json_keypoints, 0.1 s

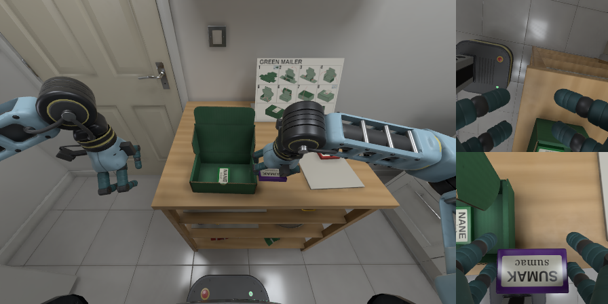R 415 -131 131, 34 -2 -94, -5 -100 1, 72, tips 19 -44 131, 19 44 131, -19 45 131, -19 -46 131. L 362 259 151, 0 1 -100, 98 18 0, 38, tips 19 27 111, 19 -27 112, -19 -27 111, -19 27 112. Base. Head 0 47. Camera 133 0 502, 68 0 -73, 0 -100 0
{"right": {"points": [374.1, -128.6, 243.7, 417.5, -85.5, 130.7, 413.4, -177.3, 131.5], "thumb": [18.6, -44.2, 131.3], "index": [18.6, 43.9, 131.0], "middle": [-18.6, 45.5, 130.7], "ring": [-18.6, -45.6, 130.7]}, "left": {"points": [361.9, 257.8, 270.8, 390.8, 263.8, 150.9, 333.7, 253.4, 150.7], "thumb": [18.6, 27.1, 111.4], "index": [18.6, -27.1, 111.5], "middle": [-18.6, -27.1, 111.4], "ring": [-18.6, 27.3, 111.6]}, "base": [0.0, 0.0, 0.000], "head": [-0.002, 0.821]}

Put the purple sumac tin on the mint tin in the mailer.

{"right": {"points": [369.7, -59.2, 239.6, 414.5, -14.6, 127.7, 411.1, -106.9, 127.6], "thumb": [18.6, -44.4, 131.3], "index": [18.6, 43.9, 131.5], "middle": [-18.6, 29.5, 130.8], "ring": [-18.6, -29.6, 130.7]}, "left": {"points": [362.0, 258.1, 270.8, 390.7, 263.9, 150.9, 333.8, 253.5, 150.7], "thumb": [18.6, 27.6, 111.3], "index": [18.6, -27.5, 111.9], "middle": [-18.6, -28.0, 111.6], "ring": [-18.6, 27.7, 111.4]}, "head": [0.001, 0.820]}
